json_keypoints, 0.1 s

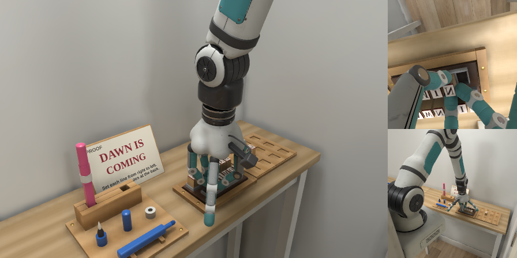R 548 78 40, 7 -3 -100, 80 60 4, 12, tips 0 -15 146, 112 -36 130, 6 9 144, -11 12 146, -110 -36 130. Base. Camera 118 361 420, 78 -43 -45, -47 -88 1
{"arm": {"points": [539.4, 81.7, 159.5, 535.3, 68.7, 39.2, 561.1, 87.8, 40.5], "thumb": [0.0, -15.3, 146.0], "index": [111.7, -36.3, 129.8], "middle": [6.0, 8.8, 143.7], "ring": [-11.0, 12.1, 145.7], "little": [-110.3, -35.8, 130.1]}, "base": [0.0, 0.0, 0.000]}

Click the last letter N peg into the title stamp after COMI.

{"arm": {"points": [539.0, 80.8, 154.5, 539.4, 71.6, 34.4, 555.4, 83.5, 35.2], "thumb": [0.0, 2.3, 135.4], "index": [112.0, -36.4, 129.5], "middle": [7.5, 9.4, 144.3], "ring": [0.8, -9.3, 130.1], "little": [-111.7, -36.1, 129.8]}, "base": [0.1, 0.0, 0.000]}
